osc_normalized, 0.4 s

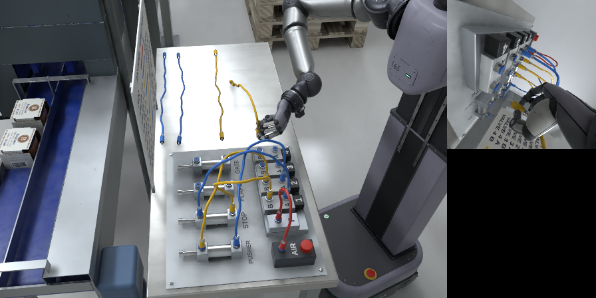R 481 -103 110, 86 -31 -41, 38 92 8, 3, tips 15 28 91, 16 48 92, 5 38 53, -8 36 47. Base. Camera 892 588 893, -29 -62 -73, -91 42 -1

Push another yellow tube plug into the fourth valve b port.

[0.008, 0.036, -0.111, -0.050, 0.010, -0.001, 1.00, 0.000, 0.000, 0.000, 0.000, 0.000, 0.000, 0.000, 0.000, 0.000, 0.000, 0.000, 0.000, 0.000, 0.000, 0.000]
